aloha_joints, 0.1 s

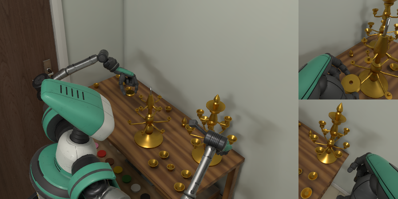R joints 117 67 -64 94 106 -88 15, 517 -270 309, -9 24 -97, 92 40 1, 38, tips 15 11 125, 15 83 125, 6 44 74, -10 40 66, -21 39 60. L joints 126 99 -85 117 115 -71 25, 440 318 227, -5 -50 -87, -99 12 -1, 27, tips 16 -18 124, 15 -74 125, 6 -45 62, -10 -43 56, -22 -42 51. Torso joints 158. Base. Camera -166 -1066 1336, 36 71 -61, 90 -44 4
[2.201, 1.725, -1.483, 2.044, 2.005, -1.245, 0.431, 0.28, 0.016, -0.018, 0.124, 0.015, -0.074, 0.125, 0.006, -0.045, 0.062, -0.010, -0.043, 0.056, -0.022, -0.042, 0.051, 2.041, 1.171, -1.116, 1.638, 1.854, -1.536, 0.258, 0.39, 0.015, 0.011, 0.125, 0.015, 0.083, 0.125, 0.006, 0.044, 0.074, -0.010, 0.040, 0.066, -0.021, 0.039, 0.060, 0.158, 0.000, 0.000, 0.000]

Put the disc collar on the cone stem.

[2.210, 1.556, -1.432, 1.918, 1.988, -1.279, 0.500, 0.12, 0.018, -0.039, 0.119, 0.017, -0.054, 0.121, 0.006, -0.045, 0.062, -0.010, -0.043, 0.056, -0.021, -0.042, 0.051, 2.040, 1.172, -1.116, 1.638, 1.855, -1.535, 0.257, 0.39, 0.015, 0.011, 0.125, 0.015, 0.083, 0.125, 0.006, 0.044, 0.074, -0.010, 0.041, 0.066, -0.021, 0.038, 0.060, 0.158, 0.000, 0.000, 0.000]
